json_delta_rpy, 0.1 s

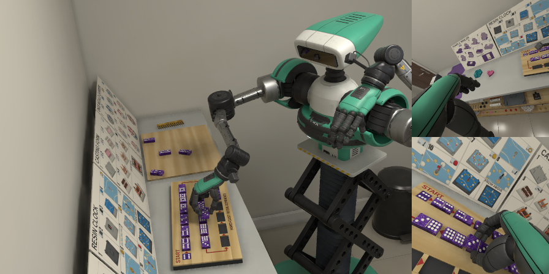R 575 -34 68, 9 3 -100, 85 -53 6, 21, tips 15 29 124, 23 65 125, 7 65 125, -10 42 56, -22 42 51. L 340 332 418, 3 0 -100, -100 -1 -3, 96, tips 15 12 123, 21 -106 124, 4 -106 125, -13 -107 122, -28 -104 102. Base. Camera 1195 1042 992, -46 -76 -46, -84 54 -7

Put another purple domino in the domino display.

{"right": {"position": {"x": 1.0, "y": 22.7, "z": -1.6}, "rotation": {"roll": -0.1, "pitch": -0.7, "yaw": 0.8}, "grip": 0.06}}
